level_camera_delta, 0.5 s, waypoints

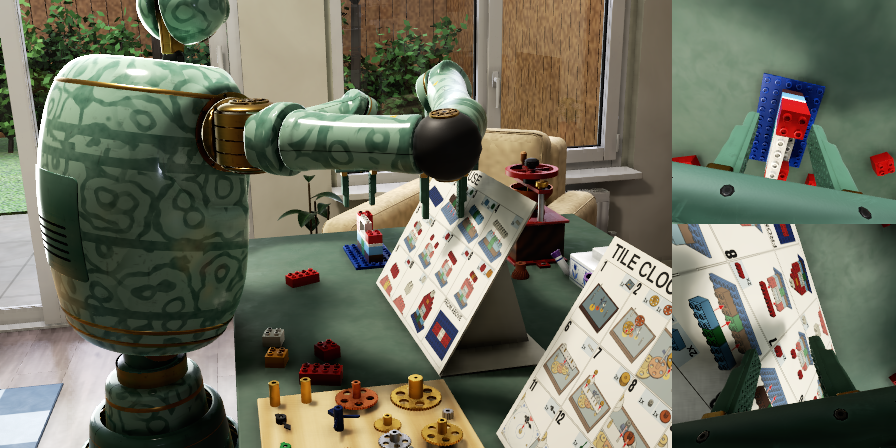R 170 352 1289, -1 100 0, -100 -1 -3, 49. L 35 440 1725, -1 100 1, 99 1 16, 48. Base. Camera 560, -1 27 96, 100 4 0

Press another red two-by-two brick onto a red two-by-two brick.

R499504451500543500500 L399492527500500500500 B500500500
